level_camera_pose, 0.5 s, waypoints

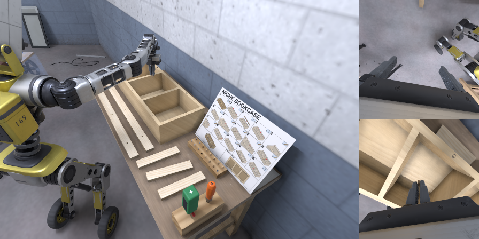R -167 616 1135, 0 100 0, 98 0 -19, 6. L -882 538 1006, 0 100 0, 41 0 -91, 110. Base. Camera 810, 0 66 75, 100 -1 0
R458654534500600500598500481006 L280634501500600500541500409110 B500500500

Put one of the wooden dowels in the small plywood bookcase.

R458654534500600500598500481000 L280634502500600500541500409110 B625497469
